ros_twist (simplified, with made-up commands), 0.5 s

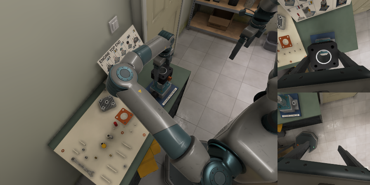R 354 -401 327, 0 0 -100, 0 -100 0, 128. L 582 -32 218, 0 0 -100, 21 -98 0, 104. Base. Camera 168 412 988, 44 -27 -86, -62 -78 -6

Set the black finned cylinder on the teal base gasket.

right_twist: {linear: {x: 0.000, y: 0.000, z: 0.000}, angular: {x: 0.00, y: 0.00, z: 0.00}}
right_gripper: {position: 0.128}
left_twist: {linear: {x: -0.001, y: 0.000, z: -0.039}, angular: {x: 0.00, y: 0.00, z: 0.00}}
left_gripper: {position: 0.094}
cmd_vel: {linear: {x: 0.000, y: 0.000}, angular: {z: 0.000}}
